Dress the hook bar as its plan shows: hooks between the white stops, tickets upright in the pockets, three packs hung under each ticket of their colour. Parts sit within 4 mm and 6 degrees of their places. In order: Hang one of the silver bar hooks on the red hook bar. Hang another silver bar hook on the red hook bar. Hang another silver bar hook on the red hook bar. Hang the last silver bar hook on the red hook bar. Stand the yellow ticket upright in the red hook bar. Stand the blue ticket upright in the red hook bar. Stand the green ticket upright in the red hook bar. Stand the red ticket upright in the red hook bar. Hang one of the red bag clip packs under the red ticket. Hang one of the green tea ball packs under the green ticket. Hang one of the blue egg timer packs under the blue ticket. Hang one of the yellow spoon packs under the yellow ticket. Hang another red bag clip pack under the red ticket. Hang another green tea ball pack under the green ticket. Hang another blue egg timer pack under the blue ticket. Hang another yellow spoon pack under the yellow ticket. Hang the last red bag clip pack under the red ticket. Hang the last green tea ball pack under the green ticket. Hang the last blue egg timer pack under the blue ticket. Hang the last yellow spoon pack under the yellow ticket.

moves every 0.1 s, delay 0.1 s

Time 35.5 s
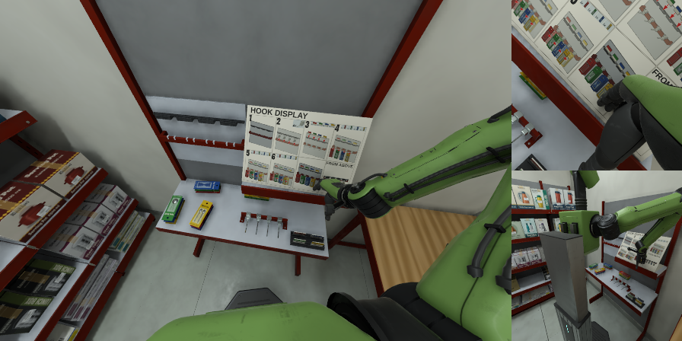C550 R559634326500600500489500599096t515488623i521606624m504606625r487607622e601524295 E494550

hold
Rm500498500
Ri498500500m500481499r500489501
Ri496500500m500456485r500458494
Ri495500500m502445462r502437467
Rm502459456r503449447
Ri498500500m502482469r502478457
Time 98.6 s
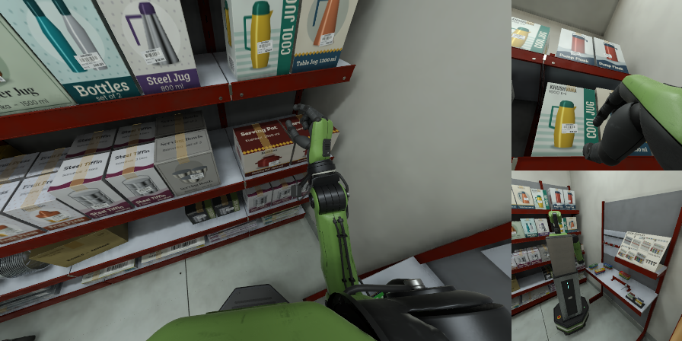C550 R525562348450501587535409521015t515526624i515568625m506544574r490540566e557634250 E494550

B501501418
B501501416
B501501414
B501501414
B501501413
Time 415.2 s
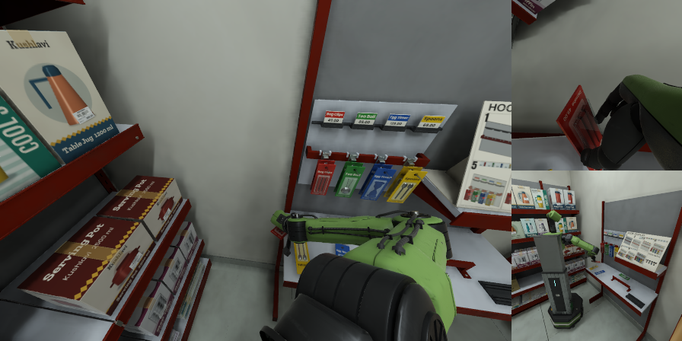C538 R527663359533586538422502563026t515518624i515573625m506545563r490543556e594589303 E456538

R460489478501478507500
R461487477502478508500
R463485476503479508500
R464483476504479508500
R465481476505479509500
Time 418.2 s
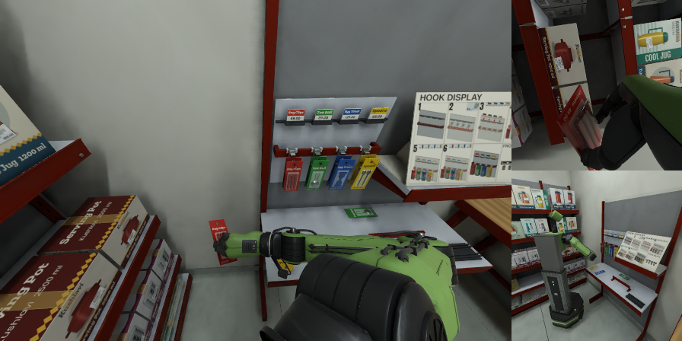C538 R475629322439556556420457458026t515518624i515573625m506545563r490543556e596597293 E456538

B512499422
R500500499 B512499423
B511499426
B510499432
B509499439
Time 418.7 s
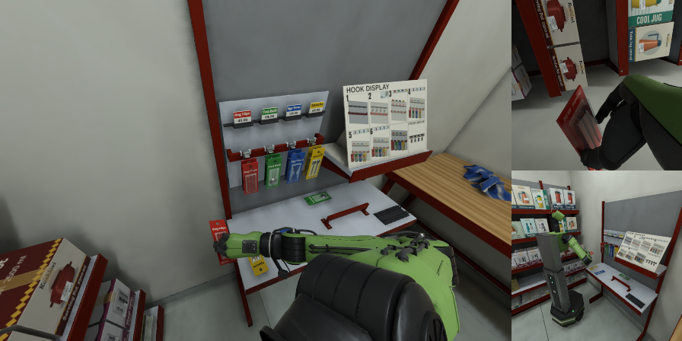C538 R475629322439556556420457458026t515518624i515573625m506545563r490543556e596597293 E456538

B508499449
B506500460
B504500472
B503500484
R499499499
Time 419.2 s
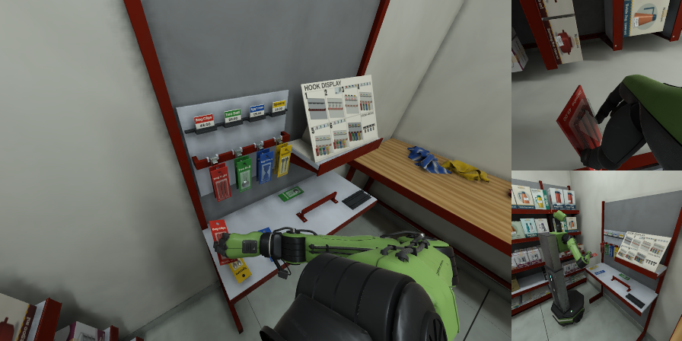C538 R475629322439556556420457458026t515518624i515573625m506545563r490543556e594597294 E456538

hold
hold
hold
hold
R499497500502499500500
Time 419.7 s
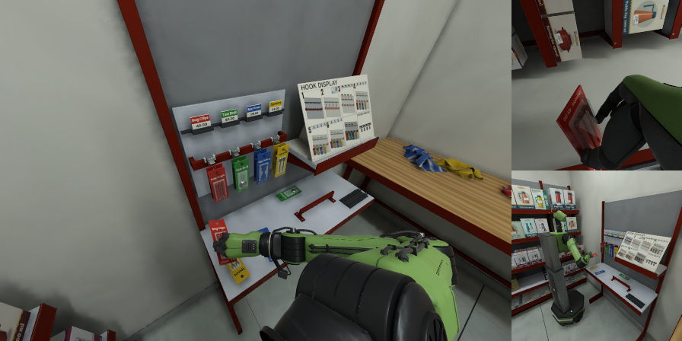C538 R475629322439556556420457458026t515518624i515573625m506545563r490543556e594597295 E456538

R497494501505498501500
R494490502510497504500
R492486504514495508500
R491482504518495511500
R491480505520495512500
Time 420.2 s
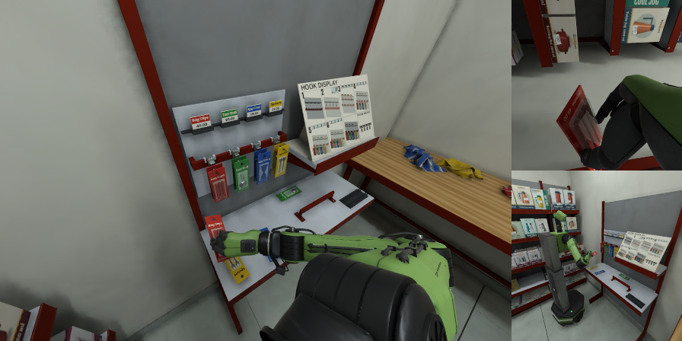C538 R472623323432541560427459446026t515518624i515573625m506545563r490543556e593600293 E456538

R493480506521496512500
R494480507521497513500
R496481508521499513500
R498482508522500513500
R500484509522502512500
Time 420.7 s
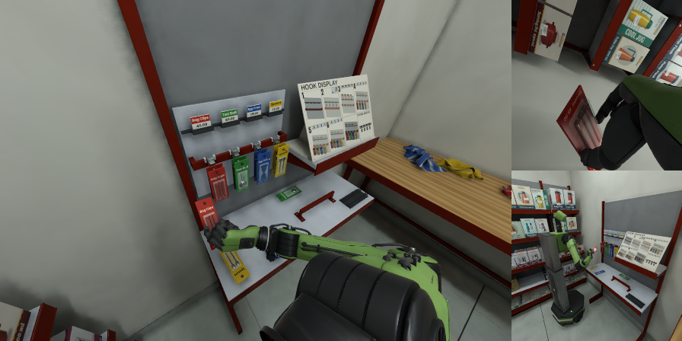C538 R469611327424500565439468428026t515518624i515573625m506545563r490543556e588608290 E456538

R501485510521503512500
R503488511521505512500
R505490513521507512500
R506493515521509511500
R507497517520510510500
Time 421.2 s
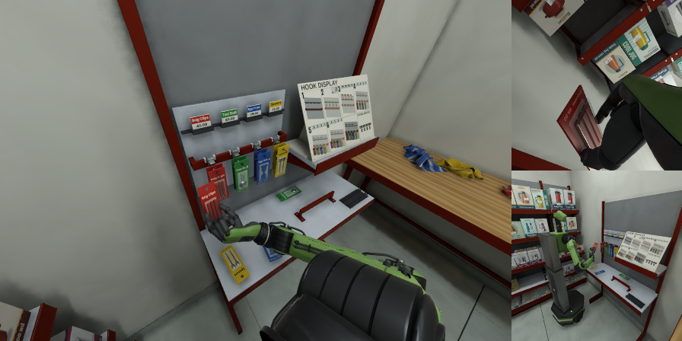C538 R471603333434458562438484423026t515518624i515573625m506545563r490543556e581616287 E456538

R507502519519512509500
R507506521517513508500
R506509521514513506500
R504510520511511504500
R502509516507509502500
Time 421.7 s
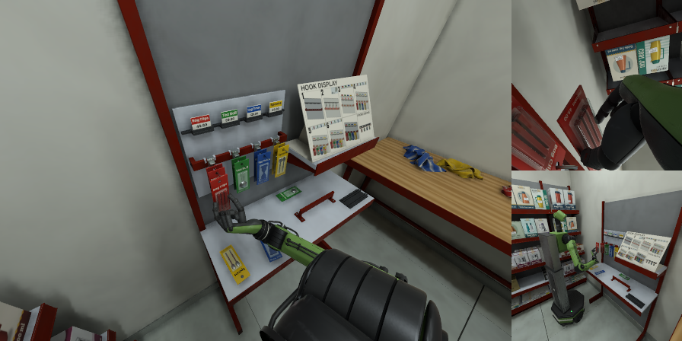C538 R475604343455431557424497436026t515518624i515573625m506545563r490543556e572624286 E456538

R501507511504506500500
R501503506501503500500
hold
hold
hold
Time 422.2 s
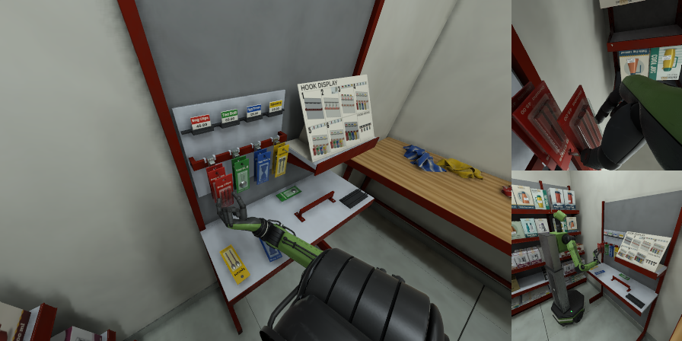C538 R476606347460427556419499441026t515518624i515573625m506545563r490543556e570625286 E456538

hold
hold
R500500499
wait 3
R497501503499501499500
R495501506498502498500
R494501507498503498500
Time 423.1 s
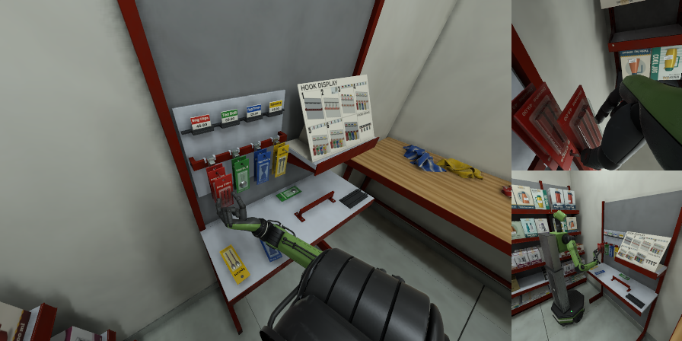C538 R475606349460429558418499443026t515518624i515573625m506545563r490543556e570625286 E456538

R494501508498503498500
R495501508498502498500
R495501507497502498500
R496501505497502498500
R497502503498501498500
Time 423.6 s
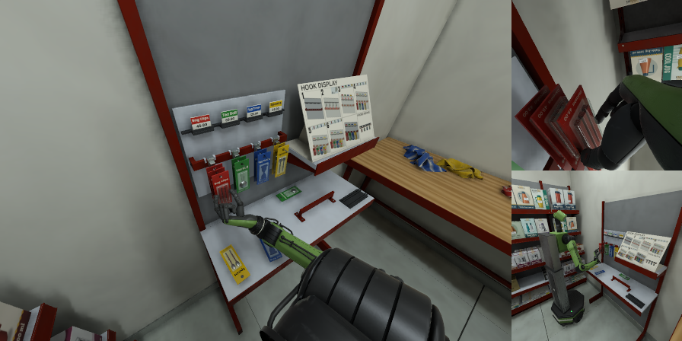C538 R473607352460433563416499446026t515518624i515573625m506545563r490543556e568626287 E456538

hold
hold
R499500500500500500500
hold
hold
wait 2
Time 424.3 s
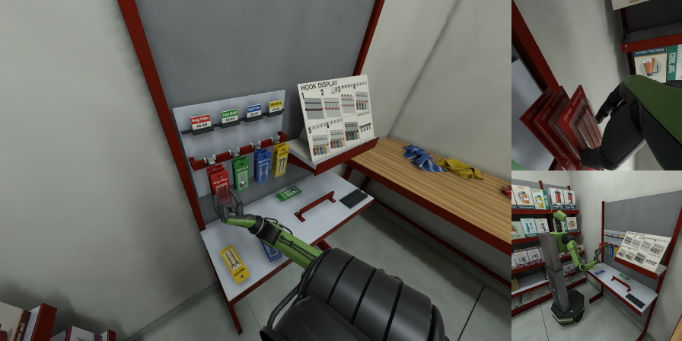C538 R472608353460434564415500447026t515518624i515573625m506545563r490543556e568626287 E456538

R500501500500500499500
R500502499
R500502499
R499502500500501500500t501508499i500493499
R499501500t500503500i500498500
Rt500499500i500501500
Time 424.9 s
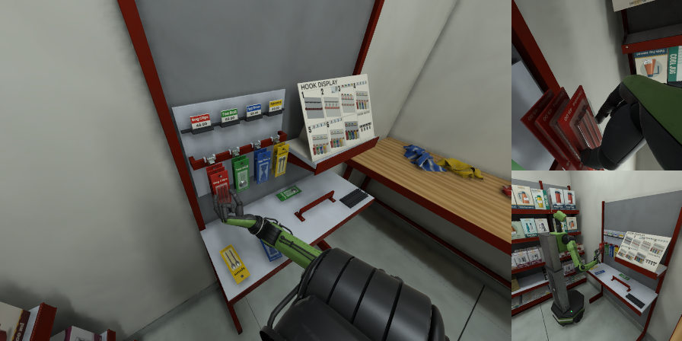C538 R472608353460435564415500448026t515518624i515574625m506545563r490543556e568626287 E456538

Rt500497500i501502500
Rt500496500i500503500
Rt500496500i500504500
Rt500498500i500504500m500499503r500499503
Rm500498507r500498506
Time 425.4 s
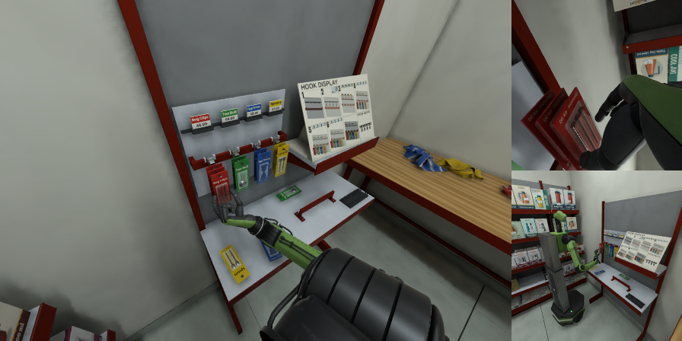C538 R472608353460435564415500448033t515514624i515578625m506545563r490543557e568626286 E456538

R501500500t500498500i500504500m500498507r500497507
R502503497t501495500i500505500m500500507r500499505
R504507492m500500505r500500504
R507513487t500497500
R510517484499500500500t500499500
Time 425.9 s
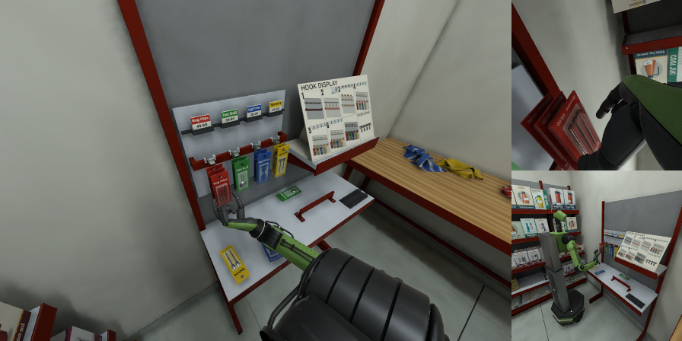C538 R474611350460435565415500448039t515509624i515584625m506543573r490541565e569626283 E456538

R511524488496501497500
R511529495493501494500
R510534507490502490500
R509536518488503488500
R509535527486504487500
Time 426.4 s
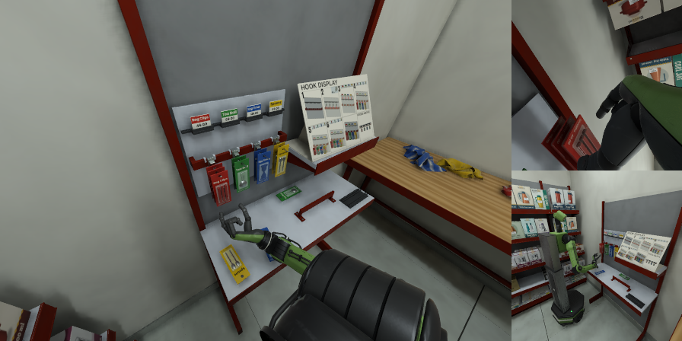C538 R479628351455450574414504450040t515509624i515584625m506543574r490541566e574625280 E456538

R510534531485505487500
R512532534485506488500
R514530534485508489500
R517528535485509490500
R519527536485510490500
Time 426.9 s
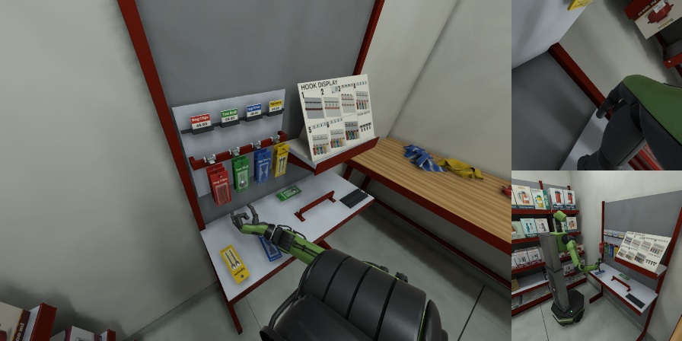C538 R487646369457482588410511458040t515509624i515584625m506543574r490541566e576621287 E456538

R522525536486511491500
R524523535487512492500
R526521535487513493500
R528519534487515494500
R530517534488515495500
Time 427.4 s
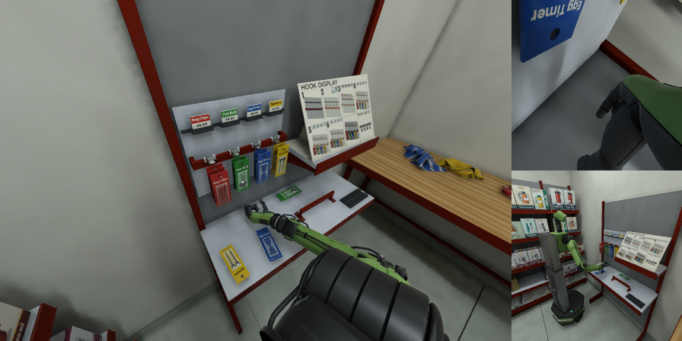C538 R501659388478510597404516476040t515509624i515584625m506543574r490541566e575618295 E456538

R532515533488516496500
R533512532489517497500
R535510531489518498500
R535507530490519499500
R536505529491519500500
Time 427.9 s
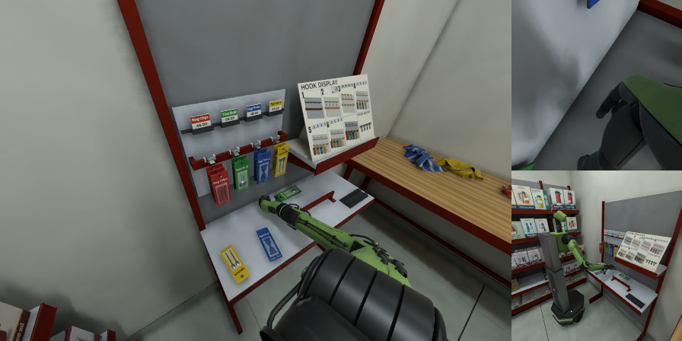C538 R523666407513531594402518507040t515509624i515584625m506543574r490541566e573615302 E456538

R536502527492520501500
R536501526492521502500
R535499524493522503500
R534497522494522504500
R532496520494522506500
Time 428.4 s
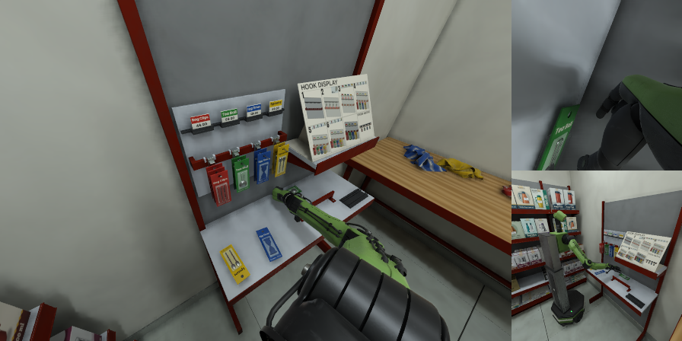C538 R543666419544545578411516542040t515509624i515584625m506543574r490541566e570612309 E456538

R530497517495523507500
R527498514495523508500
R523499511495522509500
R516500509496522510500
R508501507496521512500
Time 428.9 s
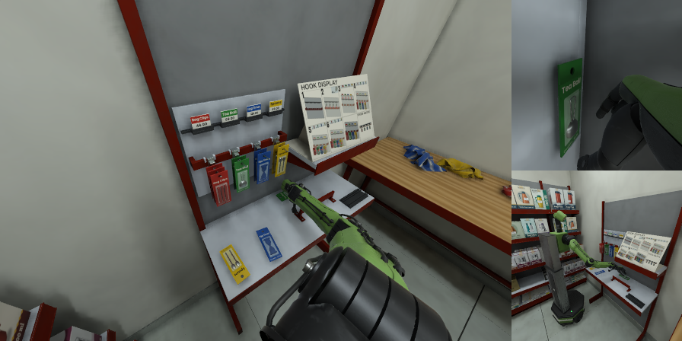C538 R555667424561558553431508571040t515509624i515584625m506543574r490541566e563611316 E456538

R498502505497517512500
R491502504498513511500
R488501503499508509500
R489500501500505506500
R494499501500502503500
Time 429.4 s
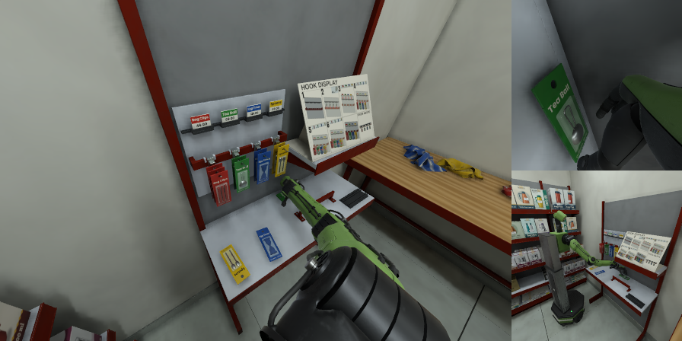C538 R551668425560571537447500585040t515509624i515584625m506543574r490541566e555611319 E456538

hold
hold
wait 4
R501500499
hold
hold
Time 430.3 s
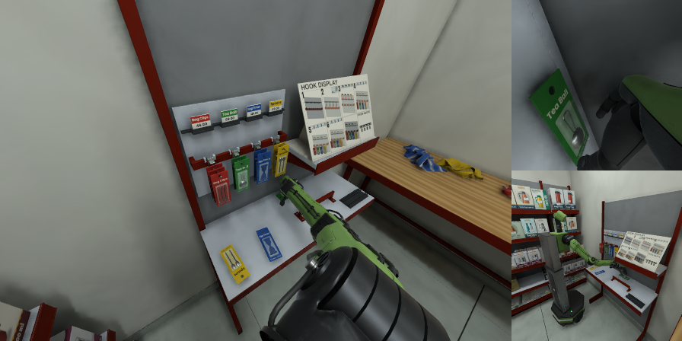C538 R551668425559571537447499585040t515509624i515584625m506543574r490541566e555611320 E456538

R500499500
R500500500
R500503501
R499507501499500501500
R498510502
R498511502499499501500
R498510502
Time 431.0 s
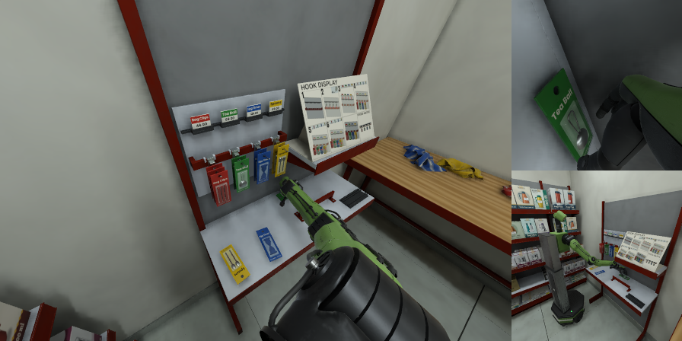C538 R551672426558572537447500585040t515509624i515584625m506543574r490541566e551612321 E456538

R499508502
R499507501499500501500
R499505501
hold
R500500500
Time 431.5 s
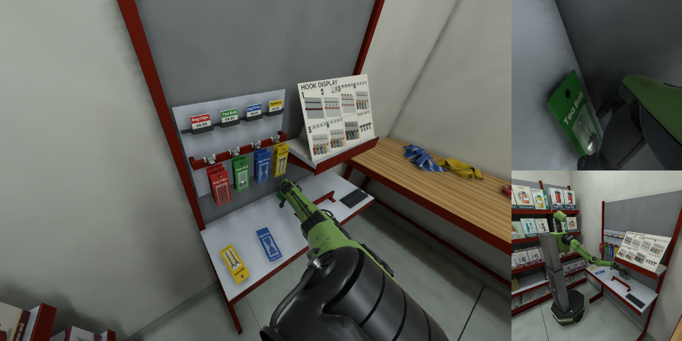C538 R550675426557573536447500585040t515509624i515584625m506543574r490541566e548611322 E456538

hold
Rt500505500i500495500
hold
Rt500505500i500495500
Rt500504500i500495500
Rt500503500i500495500
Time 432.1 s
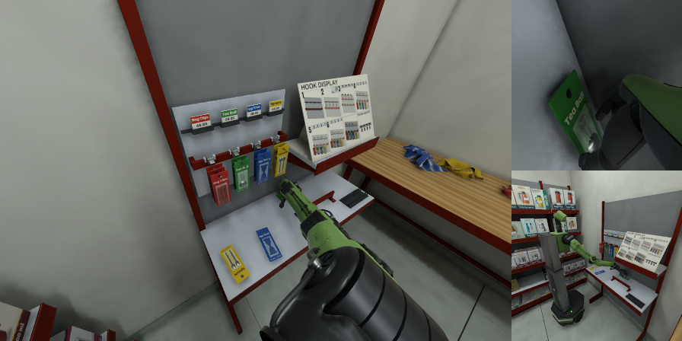C538 R550675426557573536447500585032t515514624i515579625m506543574r490541566e548611322 E456538

Rt500503500i500495500
Rt500504500i500495500
Rt500504500i500495500
Rt500501500i500498500
Rt500505499i500494499m500500499r500500499
Rt500509499i501490498m500500497r500500497
Rt500510499
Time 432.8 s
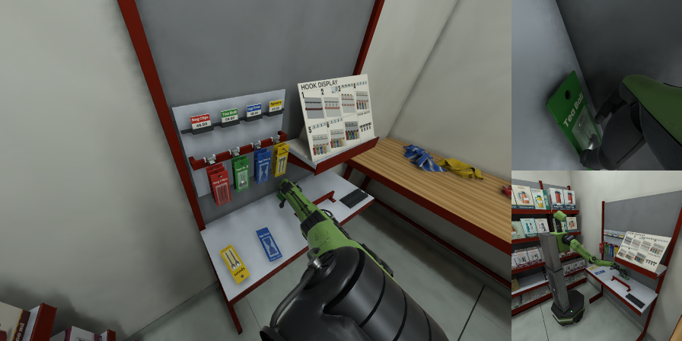C538 R550675426557573536447500585025t515518624i515573625m506543573r490541565e548611322 E456538

Rt500511499i501489498m500500497r500500497
Rt501511498m500500497r500500497
Rm500500497
Rm500500497r500501497
hold
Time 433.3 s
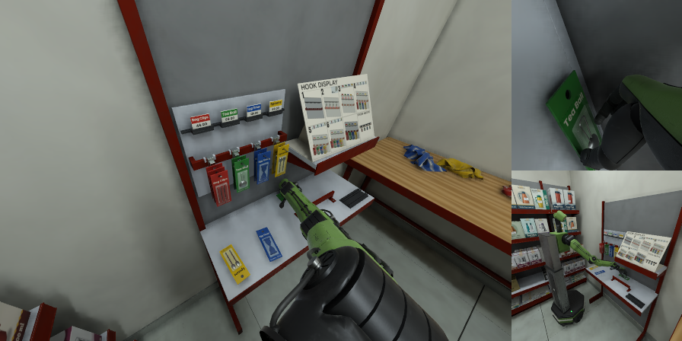C538 R550675426557573536447500585025t515518624i515572625m507543568r490541560e548611322 E456538

R500497500m500500497r500501497
R500493500501500500500
R503488498501501499500
R507485495500503498500t500511499m500501498r500501498
R512485491500506499500
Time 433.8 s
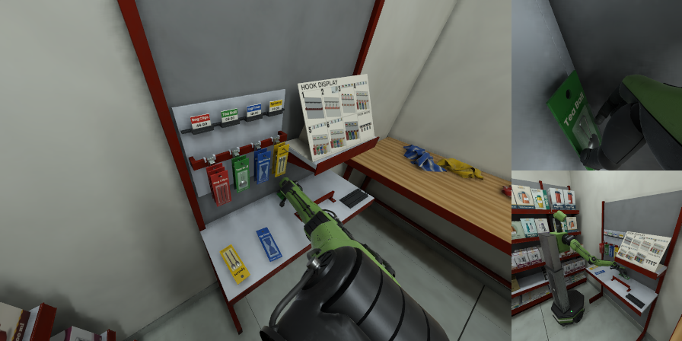C538 R552671426559572536448500586025t515518624i515572625m507544564r490542557e552611321 E456538

R517487486499508500500
R514488481500511502500
R504488477501513506500
R491488475503513510500
R480489474504512513500
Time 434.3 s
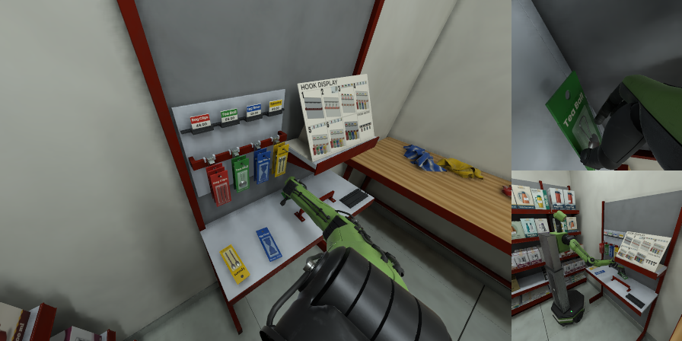C538 R555665415559577525466495594025t515518625i515572625m507544563r490543556e565610315 E456538

R473489474504511515500
R468490473504511517500
R467490473504510517500
R468490471504510517500
R469490469504510518500
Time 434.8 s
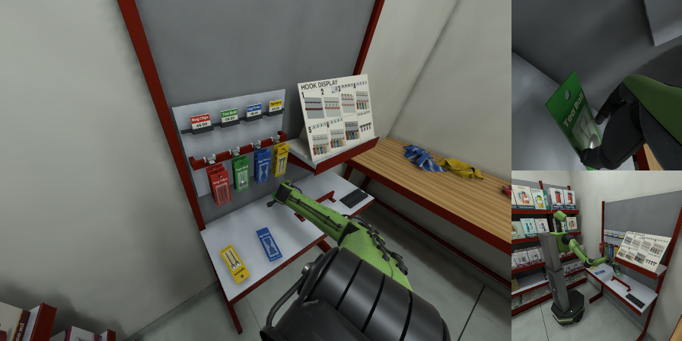C538 R539659400538590522489481597025t515518625i515572625m507544563r490543556e572609310 E456538

R471489467503511518500
R473489466502511517500
R475489464502511517500
R477489462501511517500
R480488461501512517500
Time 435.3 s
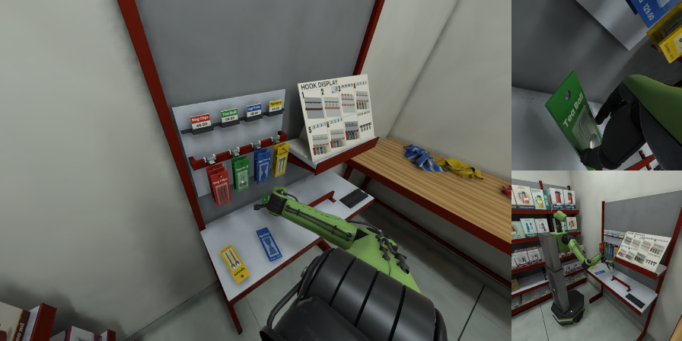C538 R524652379510597522518476595025t515518625i515572625m507544563r490543556e577609305 E456538

R483488461501512516500
R486488461500512515500
R489488464500512514500
R493490469500510512500
R495492476499508509500
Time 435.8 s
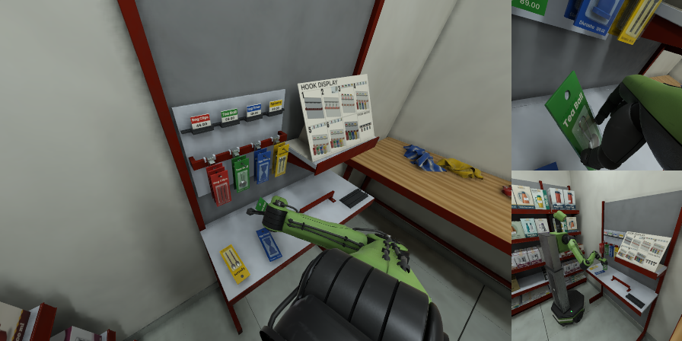C538 R518646362491597523541482589025t515518625i515572625m507544563r490543556e581608301 E456538

R497495482499506506500
R498497489499503504500
hold
hold
hold
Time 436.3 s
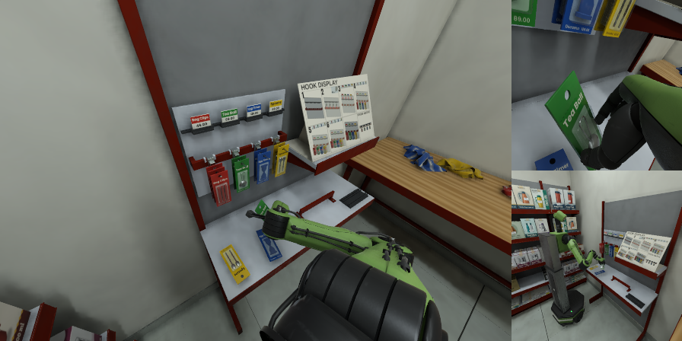C538 R517645357487596523547485587025t515518625i515572625m507544563r490543556e582609300 E456538

R499498500
R500492500e499493500
R500484500e500483499
R500477500500500500500e500476500
R501473500e500476502
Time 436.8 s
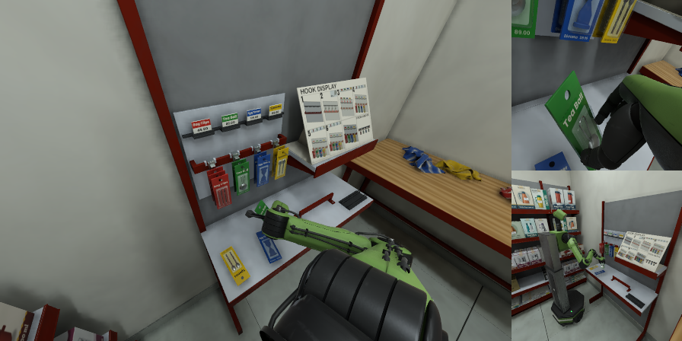C538 R517645357487596523547486587025t515518625i515572625m507544563r490543556e582609299 E456538

R500471500e500476503
R500474500e500477501
R500476500e500477501
R500477500e500477500
R500477500e500477500
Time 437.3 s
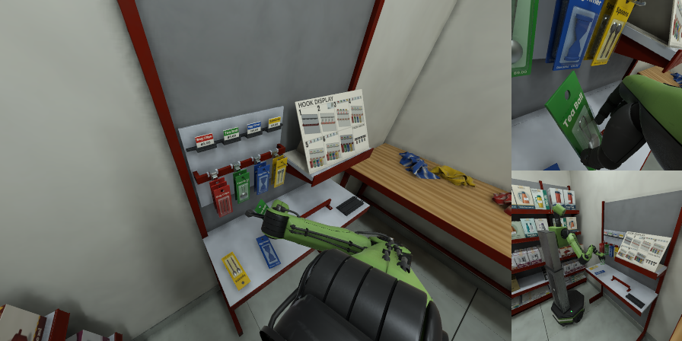C538 R517644357487596524547485587025t515518625i515572625m507544563r490543556e581609300 E456538

R500480500e501478499
R501487500e501482498
hold
hold
hold
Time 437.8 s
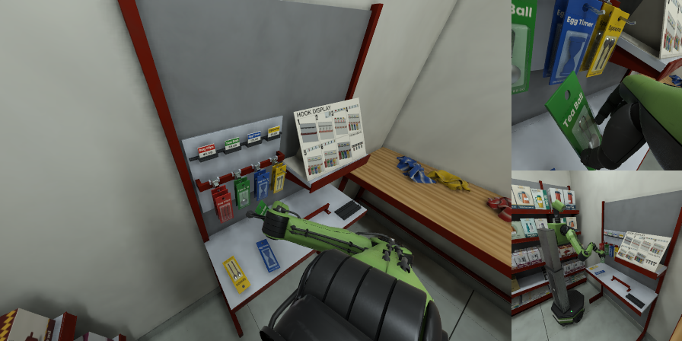C538 R517646357487596523547485587025t515518625i515572625m507544563r490543556e582609299 E456538

R499499500
hold
B499500498
B494500490
B485500476
R502499498 B475501460
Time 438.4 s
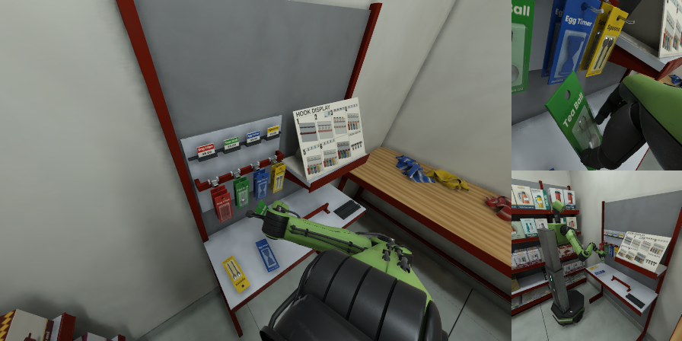C538 R517645357487596523547485587025t515518625i515572625m507544563r490543556e585609297 E456538

Rt499511498i502489498m500501499 B466502447
R504498497 B460502438
B455503433
R500499499 B453503428
B453503427
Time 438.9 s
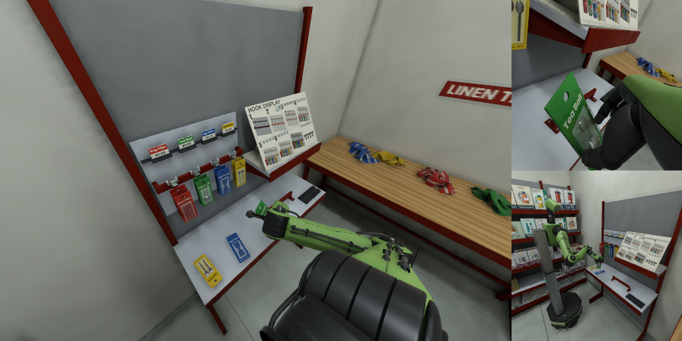C538 R517645357487596523547485587025t513518624i515572625m507545562r490543556e586609295 E456538

Rt502511498 B456503430
B459502436
B465502447
B473501459
R497500501 B483501473
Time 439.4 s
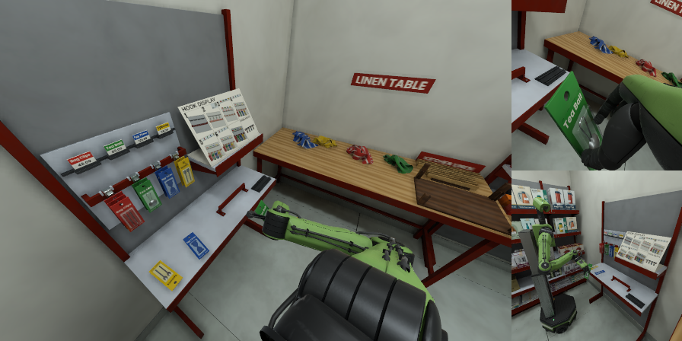C538 R517645357487596523547485587025t514518624i515572625m507545562r490543556e583608298 E456538

B493500489
R496501502 B499500502
B500500514
R499500501 B500500525
R500499499 B500500535
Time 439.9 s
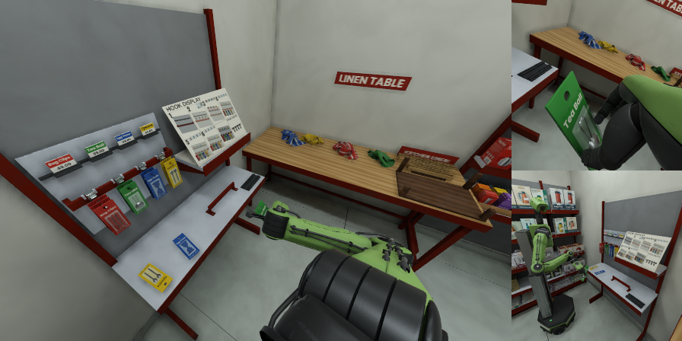C538 R517645357487596523547486587025t514518624i515572625m507545562r490543556e581609300 E456538

Rt503511498 B500500545
B500500555
R498500501 B500500563
B500500569
B500500574
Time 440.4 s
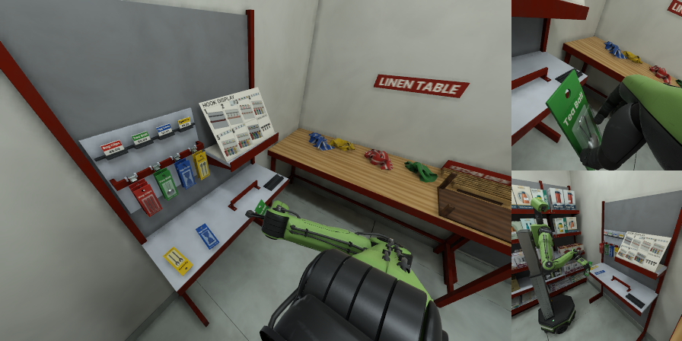C538 R517645357487596523547486587025t516518624i515572625m507545562r490543556e579609301 E456538

B500500578
B500500580
Rt500511499 B500500581
B500500580
B500500578
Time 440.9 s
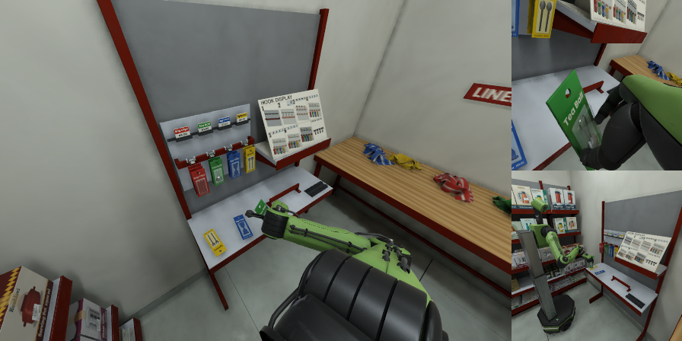C538 R517645357487596523547486587026t516518624i515572625m507545562r490543556e579609301 E456538

B500500573
B500500567
B500500561
B500500553
B500500543
